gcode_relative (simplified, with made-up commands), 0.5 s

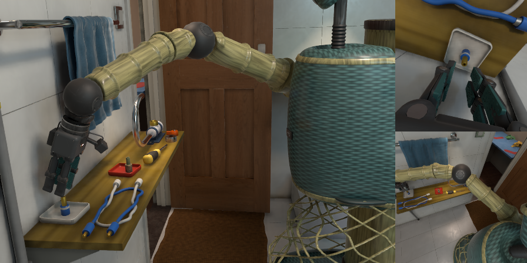R 873 346 89, 38 -7 -92, 16 99 -1, 32. Base. Camera 573 1246 457, -5 -96 -27, -100 6 -4

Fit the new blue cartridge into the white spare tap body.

G91 G1 X4.3 Y0.2 Z-25.9
